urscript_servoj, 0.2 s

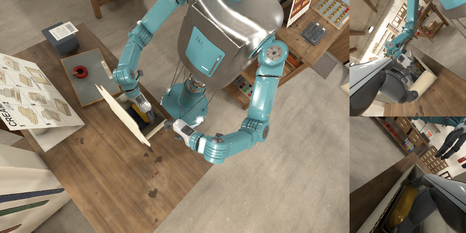R joints 57 9 -45 73 66 -79 -49, 519 5 25, 5 0 -100, -1 100 0, 96, tips 15 -24 117, 22 113 120, 4 113 122. L joints 54 38 -27 90 94 -86 -62, 515 187 142, 17 -23 -96, 3 97 -22, 34, tips 16 -23 124, 21 -71 126, 4 -71 125. Torso joints 323. Base. Camera 716 245 822, -35 -14 -93, -71 68 16
servoj([0.9953, 0.1491, -0.7917, 1.2734, 1.1501, -1.3782, -0.8612]) # right
rq_move(0) # right
set_thumb([0.015, -0.024, 0.117]) # right
set_index([0.022, 0.113, 0.120]) # right
set_middle([0.004, 0.113, 0.122]) # right
servoj([0.9346, 0.6567, -0.4639, 1.5703, 1.6324, -1.5010, -1.0740]) # left
rq_move(166) # left
set_thumb([0.016, -0.023, 0.124]) # left
set_index([0.021, -0.071, 0.126]) # left
set_middle([0.004, -0.071, 0.125]) # left
set_torso([0.323])
set_base([0.000, 0.000, 0.0000])

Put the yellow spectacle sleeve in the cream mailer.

servoj([0.9931, 0.1497, -0.7940, 1.2706, 1.1476, -1.3776, -0.8620]) # right
set_thumb([0.016, -0.027, 0.115]) # right
set_index([0.022, 0.115, 0.119]) # right
set_middle([0.004, 0.115, 0.120]) # right
servoj([0.9355, 0.6568, -0.4638, 1.5705, 1.6326, -1.5014, -1.0736]) # left
set_thumb([0.015, -0.023, 0.124]) # left
set_middle([0.004, -0.072, 0.125]) # left
set_base([0.000, 0.000, -0.0001])
